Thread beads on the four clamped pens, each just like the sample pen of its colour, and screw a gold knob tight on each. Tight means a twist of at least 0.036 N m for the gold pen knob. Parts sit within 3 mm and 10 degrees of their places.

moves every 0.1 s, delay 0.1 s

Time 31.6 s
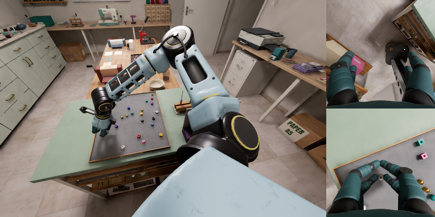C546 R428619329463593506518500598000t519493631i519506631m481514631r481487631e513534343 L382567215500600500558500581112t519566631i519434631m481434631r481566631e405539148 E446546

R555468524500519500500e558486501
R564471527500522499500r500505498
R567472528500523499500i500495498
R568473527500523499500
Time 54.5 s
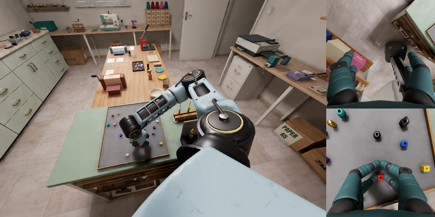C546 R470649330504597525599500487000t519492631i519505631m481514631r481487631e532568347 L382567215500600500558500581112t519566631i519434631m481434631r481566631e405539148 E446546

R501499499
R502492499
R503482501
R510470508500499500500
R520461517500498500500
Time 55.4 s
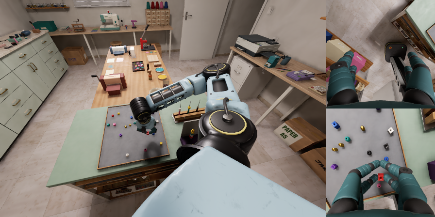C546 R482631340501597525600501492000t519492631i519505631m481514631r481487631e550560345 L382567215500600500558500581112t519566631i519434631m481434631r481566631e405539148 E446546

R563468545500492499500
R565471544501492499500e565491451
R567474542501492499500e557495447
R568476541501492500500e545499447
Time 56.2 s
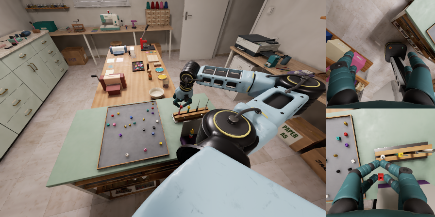C546 R527613370496597525599501512000t519492631i519505631m481514631r481487631e590554313 L382567215500600500558500581112t519566631i519434631m481434631r481566631e404539148 E446546

R568489532501493500500i500497498e509500477
R560493528501493499500e506501485
R545500520501495499500t500501499e503502492
R530506513
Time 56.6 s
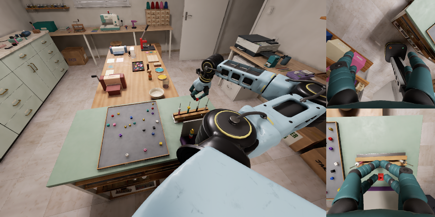C546 R550610382494597525598501521000t519493630i519506630m481514631r481487631e594554304 L382567215500600500558500581112t519566631i519434631m481434631r481566631e404539148 E446546

R516506506
R507503502
R502501500500499500500t500502500i500496499
R500500499
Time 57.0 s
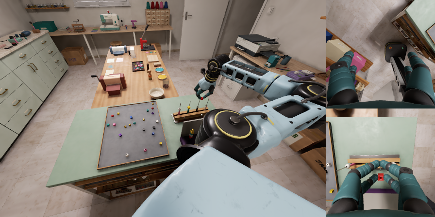C546 R556612384494597525597500522000t519492630i519505630m481514631r481487631e594555303 L382567215500600500558500581112t519566631i519434631m481434631r481566631e404539148 E446546

hold
hold
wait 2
R499500504
R497501508
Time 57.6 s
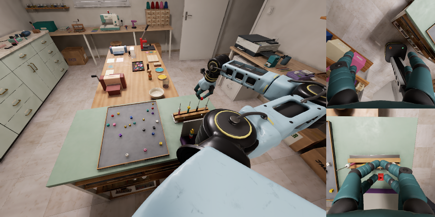C546 R555612384494597525597500523000t519492631i519505631m481514631r481487631e594555303 L382567215500600500558500581112t519566631i519434631m481434631r481566631e404539148 E446546

R497503508
R498503504
R500504501
R500504499
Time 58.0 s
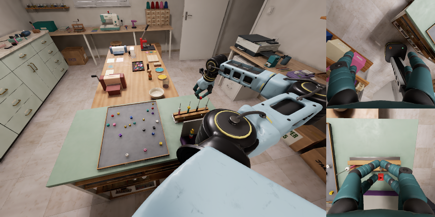C546 R555613387494597524597500523000t519492631i519505631m481514631r481487631e593555305 L382567215500600500558500581112t519566631i519434631m481434631r481566631e405539148 E446546

R500506499
R501508499
R501514499
R501519499
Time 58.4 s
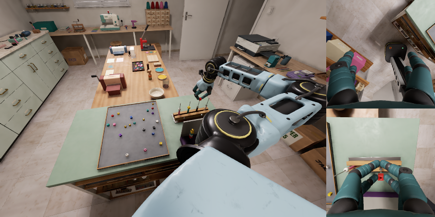C546 R555615387494597525597500523000t519492631i519505631m481514631r481487631e593555306 L382567215500600500558500581112t519566631i519434631m481434631r481566631e404539148 E446546

R500522498e499504502
R501523498e499505502 Le499502501
R501523498e499504502
R501522499e498502504
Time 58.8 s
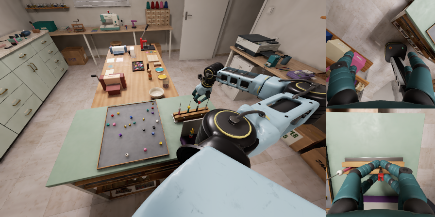C546 R555623387494597525597500523000t519492631i519505631m481514631r481487631e593555307 L382566215500600500558500581112t519566631i519434631m481434631r481566631e404539148 E446546

R501517499e499502502
R500511499e499502502
R500505499
hold
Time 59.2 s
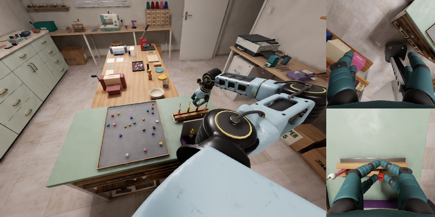C546 R555629387494597525597500523000t519492631i519505631m481514631r481487631e593556308 L382567215500600500558500581112t519566631i519434631m481434631r481566631e404539148 E446546

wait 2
Rt500501499i500499499m500497499r500503499
R500497499t500493500i500507500m500503500r500497500
R500491499t500485500i500516500m500509500r500490500
R500482499t500484500i500519500m500511500r500489500
R501470499t500489500i500514500r500491500
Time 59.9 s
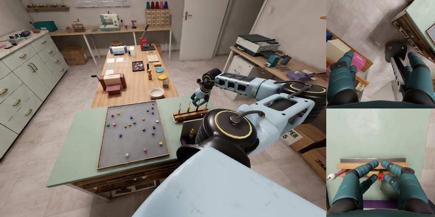C546 R555629387494597525597500523010t519485631i519511631m481517631r481484631e593556308 L382567215500600500558500581112t519566631i519434631m481434631r481566631e404539148 E446546

R500460499e503497494
R498453500500502499500e502498497
R492454502500505500500
R473476507500513500500
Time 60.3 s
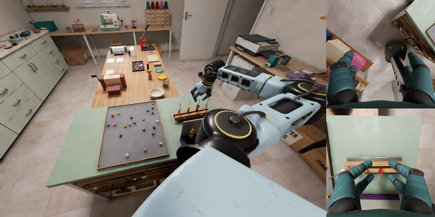C546 R554616387494597525597500523034t519475631i519525631m481525631r481475631e593555306 L382567215500600500558500581112t519566631i519434631m481434631r481566631e404539148 E446546

R453502511500522500500
R438522511500529499500
R432529507500533500500
R430531502501534500500
